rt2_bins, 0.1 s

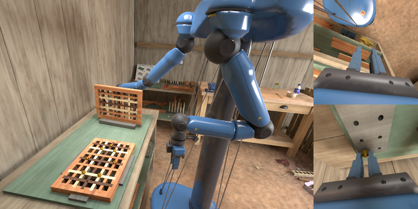R 611 -585 883, 48 -14 -87, 27 96 0, 17. L 183 198 942, 0 0 -100, 0 100 0, 24. Base. Camera 361 742 1472, -13 -91 -38, -99 11 6

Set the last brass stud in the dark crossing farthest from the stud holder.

0 128 128 135 128 128 128 254 128 128 128 128 128 128 190 128 128 128
